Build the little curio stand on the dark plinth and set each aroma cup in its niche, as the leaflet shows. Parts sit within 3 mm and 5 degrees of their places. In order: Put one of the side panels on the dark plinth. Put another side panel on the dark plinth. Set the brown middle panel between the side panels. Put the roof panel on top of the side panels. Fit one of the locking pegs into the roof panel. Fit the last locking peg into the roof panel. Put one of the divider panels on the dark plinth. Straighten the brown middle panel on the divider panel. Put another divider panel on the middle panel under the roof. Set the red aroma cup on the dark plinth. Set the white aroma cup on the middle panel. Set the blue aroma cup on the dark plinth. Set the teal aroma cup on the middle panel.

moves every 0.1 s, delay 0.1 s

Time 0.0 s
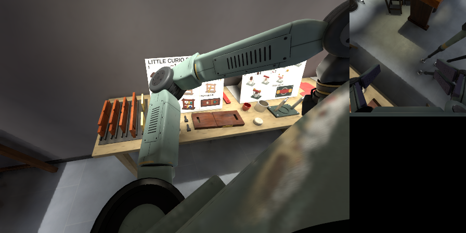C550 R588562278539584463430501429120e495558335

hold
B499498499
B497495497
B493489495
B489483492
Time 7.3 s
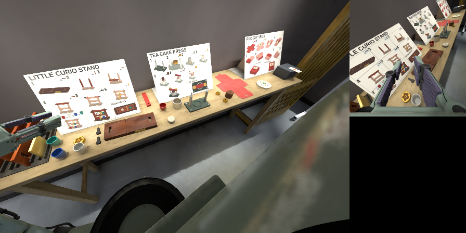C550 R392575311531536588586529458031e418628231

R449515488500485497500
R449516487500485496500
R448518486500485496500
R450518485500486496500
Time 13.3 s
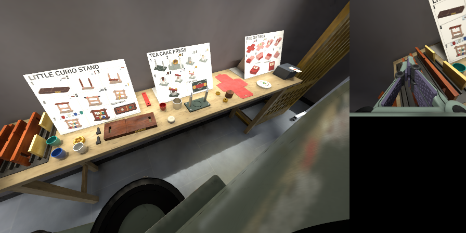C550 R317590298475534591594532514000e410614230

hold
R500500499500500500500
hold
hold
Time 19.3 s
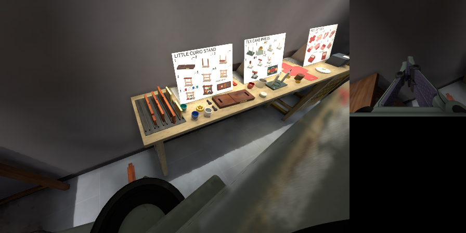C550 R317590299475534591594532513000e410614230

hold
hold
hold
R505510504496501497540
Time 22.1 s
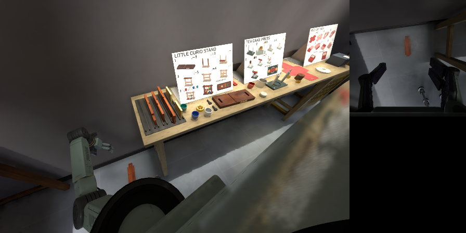C550 R380699338504600504596495529100e425638259

R517524506497496504500
R510515504498497502500
R506510503499498501500
R503504501
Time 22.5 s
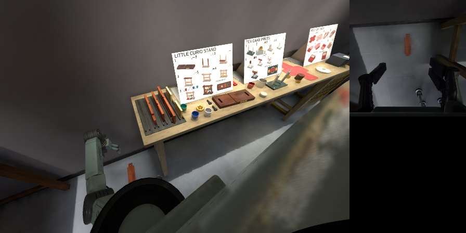C550 R385707340500600500594500534100e428641260

R502501500
hold
hold
hold
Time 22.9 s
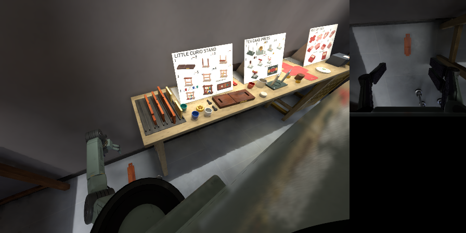C550 R386707340500600500594500534100e429641260

hold
R500503500
R500507500e501508501
R500511500e501514500
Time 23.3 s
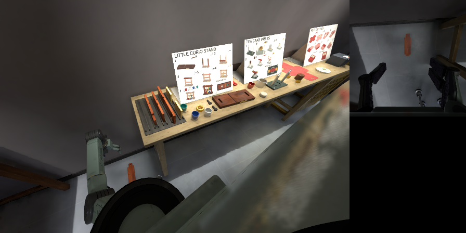C550 R385707340500600500594500534100e429641260

R500514500e500517500
R499516500e500517500
R500520500e500519500
R500524500e500521500
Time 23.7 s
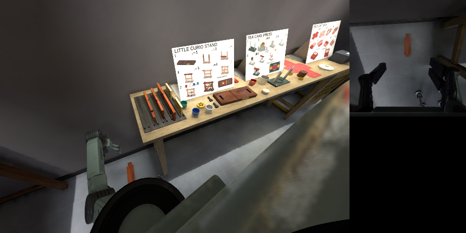C550 R385707340500600500594500534100e429641260

R500527500e501522501
R500525500e501522501
R500520500e500520500
R500519500e500520499
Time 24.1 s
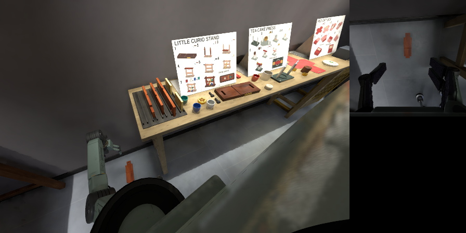C550 R385709340500600500594500534100e429641261

R500520500e500520500
R500519500e500520500
R500519500e500520500
R500519500e500520500
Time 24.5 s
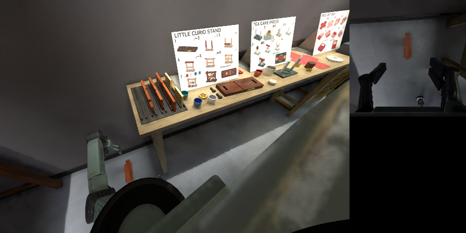C550 R385708340500600500594500534100e429641261

R500521500e500520500
R500521500e500520500
R500519500e500520500
R500519500e500520500
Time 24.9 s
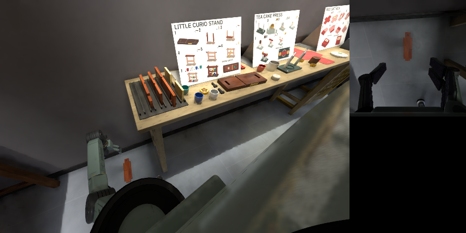C550 R385709340500600500594500534100e429641261

R500519500e499520500
R500521500e500521500
R500521500e500521500
R500522500e500521500
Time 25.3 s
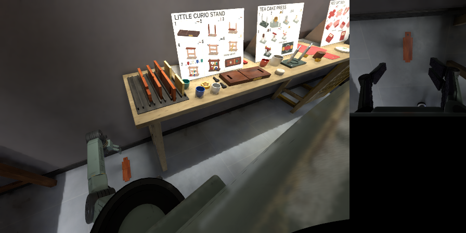C550 R385709340500600500594500534100e429641261

R500520500e500520500
R500520500e500520500
R500519501e500520500
R500521500e500521500
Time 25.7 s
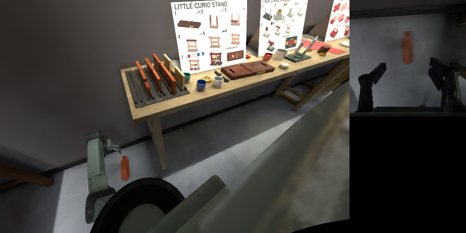C550 R385708340500600500594500534100e429641261

R500522500e500521500
R500520500e500520500
R500519500e500520500
R500520500e500520500
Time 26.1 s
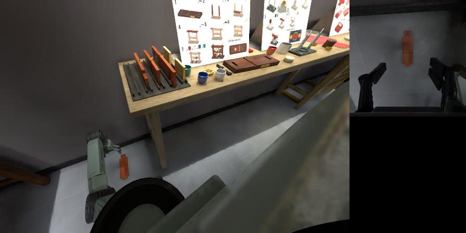C550 R385708340500600500594500534100e429641261

R500521500e500521500
R500520500e500520500
R500519500e500520500
R500520500e500520500
